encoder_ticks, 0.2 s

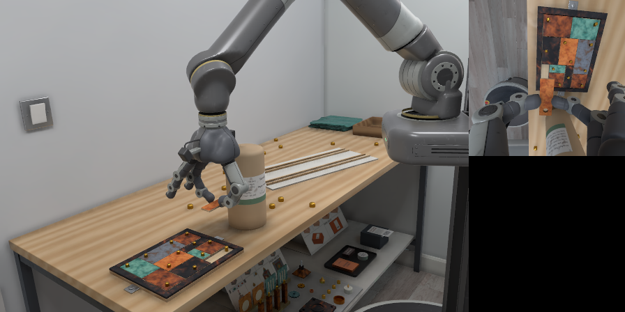R joints -21 38 19 96 -34 56 60, 540 328 137, 4 -3 -100, 90 -43 4, 17, tips 0 -22 158, 30 114 166, 0 18 161, -30 114 165. Torso joints 715. Base. Camera 268 1203 510, 24 -93 -28, -97 -23 -5
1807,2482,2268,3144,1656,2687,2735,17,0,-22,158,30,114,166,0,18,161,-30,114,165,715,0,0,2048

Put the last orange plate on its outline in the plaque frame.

1799,2519,2256,3147,1661,2634,2764,2,0,-20,157,30,114,166,0,16,159,-30,115,165,715,0,0,2048
